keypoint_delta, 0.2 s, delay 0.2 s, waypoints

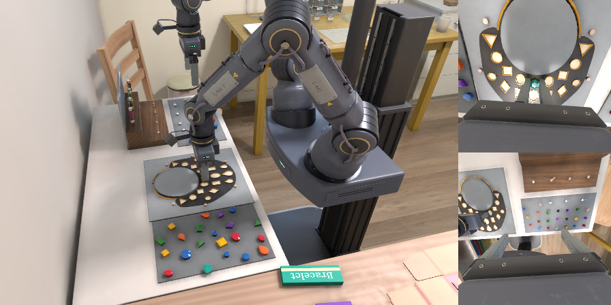R -116 463 1013, 0 100 0, -26 0 97, 110. L -72 676 779, 0 100 0, -24 0 97, 18. Camera 1497, 0 61 79, 100 0 0

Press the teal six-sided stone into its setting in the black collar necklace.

R499500499499499501501499501 L498501500500500511505500489
